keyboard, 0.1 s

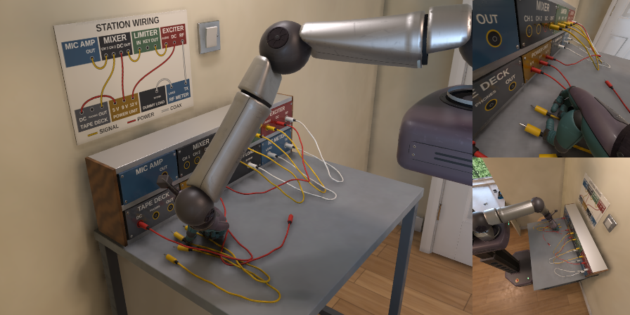R -115 597 872, -37 89 27, 58 0 81, 6, tips 18 32 106, 18 62 107, 7 44 74, -10 40 66, -21 39 59. Base. Camera 594, -1 41 91, 100 3 0

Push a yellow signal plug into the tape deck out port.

> x4 thumb 0 5 1 index 0 -4 1
